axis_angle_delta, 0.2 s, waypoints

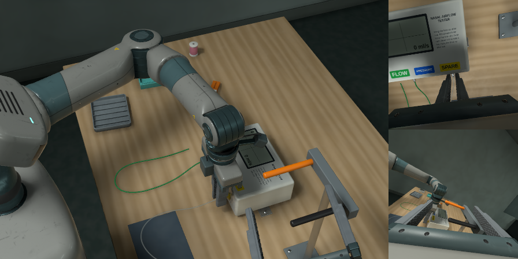R 448 -239 330, 49 87 -7, 83 -44 34, 128. L 485 1 40, 1 2 -100, -26 -97 -2, 13. Camera 39 -554 1056, 38 56 -74, 82 -57 -1

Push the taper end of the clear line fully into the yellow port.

right position: 0.0 0.0 0.0; rotation: -0.73 -0.68 -0.05 0.1
left position: 0.0 0.0 0.0; gripper: 0.0
